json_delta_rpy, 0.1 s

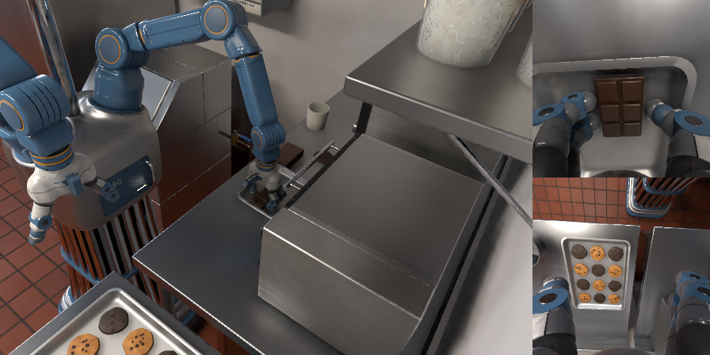R 430 -272 315, 0 0 -100, 0 100 0, 115, tips 0 -72 116, 15 70 117, -15 70 117. L 508 232 26, 0 0 -100, -100 5 0, 52, tips 0 38 116, 15 -37 117, -16 -37 117. Camera 980 -496 853, -41 63 -66, 81 58 6

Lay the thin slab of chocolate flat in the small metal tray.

{"left": {"position": {"x": 0.7, "y": 0.1, "z": 1.6}, "rotation": {"roll": 0.1, "pitch": 2.2, "yaw": 0.0}, "grip": 0.48, "thumb": {"thumb_x": 0.0, "thumb_y": 1.0, "thumb_z": -0.1}}}
